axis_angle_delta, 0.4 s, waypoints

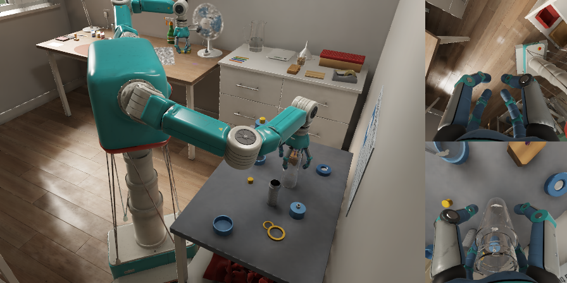R 531 -369 116, -1 0 -100, 50 -87 0, 82, tips 0 -48 123, 47 0 123, 0 48 123, -48 0 123. L 325 480 262, -1 1 -100, 57 -82 -1, 28, tips 0 21 123, 21 0 123, 0 -20 123, -20 0 123. Base. Camera -20 -1099 810, 26 77 -58, 95 -31 1

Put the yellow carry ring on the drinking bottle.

right position: -0.6 -0.8 9.1; rotation: 0.00 -0.01 -1.00 1.9; gripper: 8.3; thumb: 0.0 0.0 0.0; index: 0.0 0.0 0.0; middle: 0.0 0.1 0.0; ring: -0.1 0.0 0.0
left position: 0.0 0.0 0.0; gripper: 2.8; thumb: 0.0 0.0 0.0; index: 0.0 0.0 -0.1; middle: 0.0 0.0 0.0; ring: -0.1 0.0 -0.1
base: 0.0 0.0 0.0
